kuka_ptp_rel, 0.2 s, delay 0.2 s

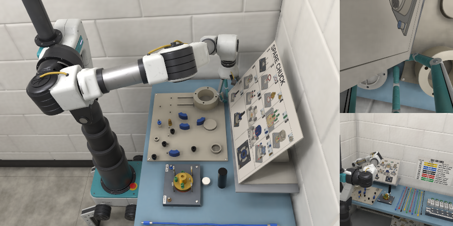R joints 100 -6 -123 78 104 -61 -83, 592 135 16, 6 -3 -100, -94 33 -6, 24, tips 0 -19 199, 16 9 200, -16 9 199. Torso joints 410. Base. Camera 476 -830 1073, -10 64 -76, 99 5 -9

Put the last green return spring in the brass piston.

GRIP(17.6)
SET_thumb({thumb_x 0.0, thumb_y 4.2, thumb_z 0.9})
SET_index({index_x -4.6, index_y -2.4, index_z -0.5})
SET_middle({middle_x 4.4, middle_y -2.1, middle_z 0.9})
